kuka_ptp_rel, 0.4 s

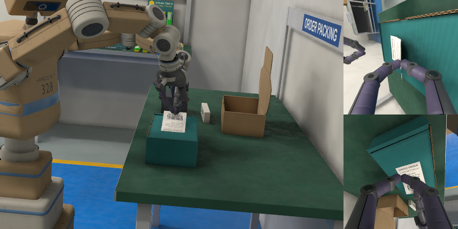R joints 133 14 -122 78 -49 40 11, 513 -101 951, 16 34 -93, -91 42 0, 0, tips 0 -7 145, 0 7 146. L joints 108 26 -113 75 -21 43 78, 514 43 905, 0 -81 -58, 0 58 -81, 0, tips 0 7 145, 0 -5 146. Torso joints 353. Base. Camera 534 -1648 1347, -2 97 -26, 100 4 8

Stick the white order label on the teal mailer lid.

R: GRIP(0.3)
L: PTP_REL {A1 -0.31, A2 0.03, A3 -0.07, A4 -0.13, A5 0.08, A6 -0.03, A7 -0.28}
